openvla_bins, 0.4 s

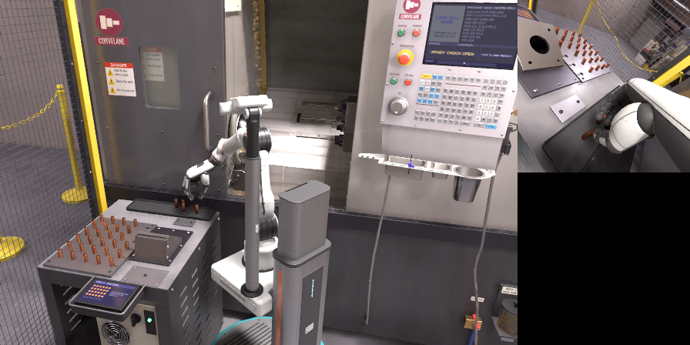R -316 119 2014, -11 92 39, -98 -4 -17, 17, tips 21 47 176, 33 86 178, 8 86 178, -14 57 94, -30 55 84. Base. Camera 1863, 1 -92 -40

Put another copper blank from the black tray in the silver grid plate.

131 128 132 127 131 130 32 128 128 128 128 128 128 128 128 128 128 128 128 128 128 128 128 128 128
